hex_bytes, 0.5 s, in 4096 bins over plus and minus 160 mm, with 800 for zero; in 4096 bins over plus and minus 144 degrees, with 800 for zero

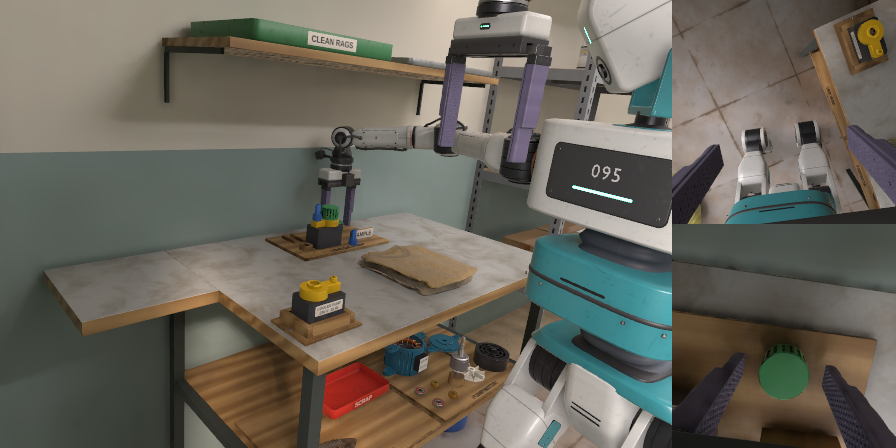R 35 395 1396, 0 100 0, 75 0 67, 81. L 205 60 674, 0 100 0, -46 0 89, 128. Base. Camera 431, 3 27 96, 100 -9 0

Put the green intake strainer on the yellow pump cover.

800800800800800800B6B800800800800800800000800800800
